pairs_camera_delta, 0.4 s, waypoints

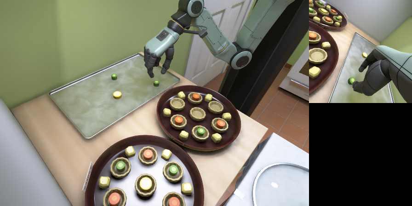R 12 -122 739, -10 71 70, -83 33 -45, 20, tips 20 28 148, 20 82 149, 8 52 88, -13 48 78. Base. Camera 511, 7 -70 -71

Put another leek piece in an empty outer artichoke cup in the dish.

position x=-2 y=+9 z=+8 rotation rx=+0.1 ry=+0.1 rz=+0.2 grip=+3 thumb thumb_x=+0 thumb_y=-3 thumb_z=+1 index index_x=-1 index_y=+1 index_z=+0 middle middle_x=+0 middle_y=+0 middle_z=+1 ring ring_x=+0 ring_y=-1 ring_z=+1
